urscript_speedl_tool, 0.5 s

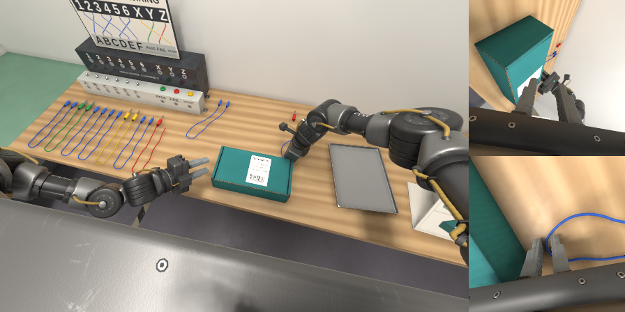R 214 722 445, -20 98 10, 47 1 88, 14. L -98 589 330, 73 38 56, 11 -88 46, 30. Base. Camera 744, 0 85 53, 100 0 0

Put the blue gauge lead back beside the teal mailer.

speedl(in_tool([0.006, 0.002, -0.076, 0.00, 0.00, 0.00]), a=5) # right
rq_move(187) # right
speedl(in_tool([0.000, 0.000, 0.000, 0.00, 0.00, 0.00]), a=5) # left
rq_move(185) # left
set_base([0.000, 0.000, 0.000])
